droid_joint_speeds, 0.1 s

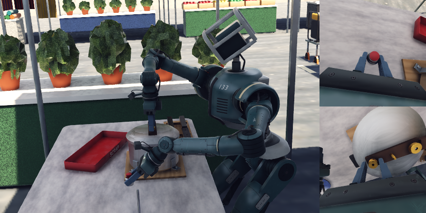R joints 118 9 -104 86 -62 84 96, 437 19 202, -1 0 -100, -42 -91 1, 34. L joints 80 57 -90 102 -123 39 35, 597 220 80, 68 -30 -67, -40 -92 0, 31. Torso joints 260. Base. Camera 887 1583 793, -28 -91 -30, -95 31 -5

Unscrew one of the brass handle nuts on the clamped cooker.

[0.17, -0.01, -0.24, 0.01, 0.24, -0.22, 1.99, 0.69, 0.00, 0.00, 0.00, 0.00, 0.00, 0.00, 0.00, 1.00, 0.000, 0.000, 0.000, 0.00]
